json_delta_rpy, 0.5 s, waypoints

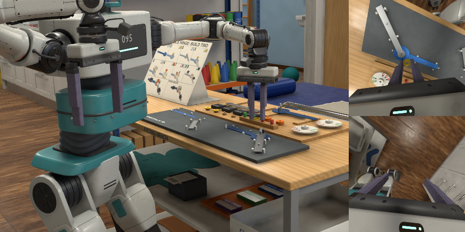R 304 -319 239, 0 0 -100, 0 -100 0, 128. L 389 373 82, -1 0 -100, -99 -11 1, 26. Base. Camera 1107 -1222 522, -53 81 -24, 84 54 -4

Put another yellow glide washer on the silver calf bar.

{"right": {"position": {"x": -1.0, "y": -0.6, "z": 0.0}, "rotation": {"roll": 0.1, "pitch": 0.0, "yaw": 0.0}}, "left": {"position": {"x": 21.3, "y": -22.0, "z": -10.0}, "rotation": {"roll": -0.2, "pitch": -0.3, "yaw": 0.6}, "grip": 0.00}, "base": {"forward": -0.4, "left": 0.0, "turn_left": 0.0}}
